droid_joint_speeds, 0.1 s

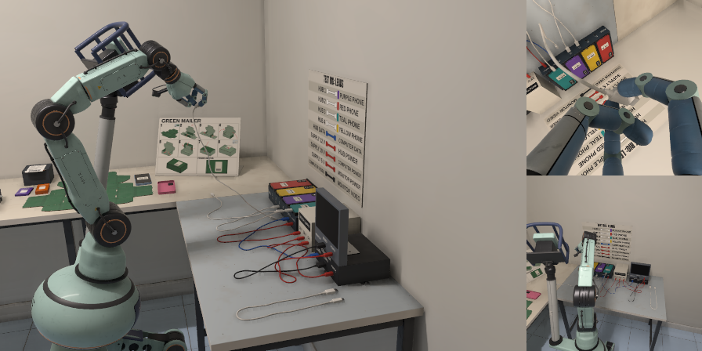R joints -19 -37 93 14 70 -25, 296 145 451, 52 48 -71, 52 48 71, 22, tips 0 28 100, 14 5 136, -14 5 136. Torso joints 74. Base. Camera 133 -1500 710, 22 93 -30, 97 -24 -2

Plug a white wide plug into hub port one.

[1.10, -0.02, -0.39, 0.98, 0.44, -0.64, 0.95, 0.000, 0.000, 0.000, 0.000, 0.000, 0.000, 0.000, 0.000, 0.000, 0.000, 0.000, 0.000, 0.00]
